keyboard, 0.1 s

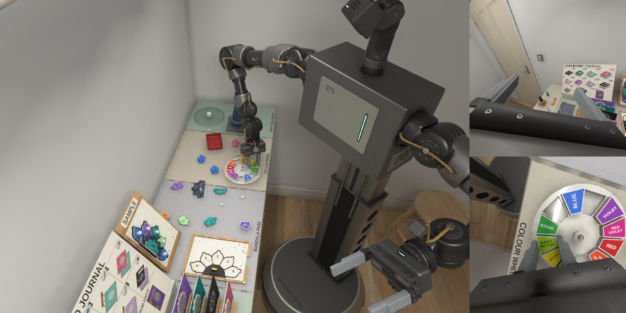R 93 1167 1178, 7 98 -17, -93 0 -36, 36. L 221 610 292, -92 15 -37, -27 44 86, 110. Base. Camera 1199, 0 69 73, 100 0 0

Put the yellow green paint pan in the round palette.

R> x10
